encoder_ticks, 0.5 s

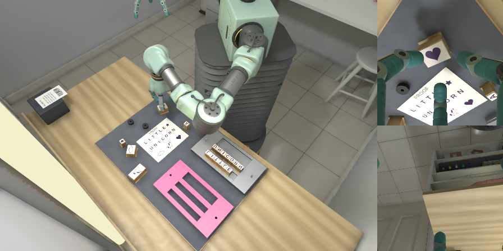R joints 111 36 -79 107 -117 136 115, 423 -159 236, 0 0 -100, 0 100 0, 142, tips 0 -82 147, 71 41 147, -71 41 147. L joints 86 57 -74 122 -131 128 -139, 411 276 76, 0 0 -100, -93 -37 0, 46, tips 0 31 146, 27 -15 147, -27 -15 147. Torso joints 257. Base. Camera 383 967 882, -6 -57 -82, -99 13 -1
3317,2457,1152,3263,720,3596,3357,142,0,-82,147,71,41,147,-71,41,147,3028,2697,1203,3430,559,3500,465,46,0,31,146,27,-15,147,-27,-15,147,257,0,0,2048

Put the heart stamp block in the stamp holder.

3316,2457,1152,3262,720,3596,3357,142,0,-82,147,71,41,147,-71,41,147,3017,2686,1195,3421,557,3478,441,45,0,30,146,27,-15,146,-27,-15,147,257,0,0,2048
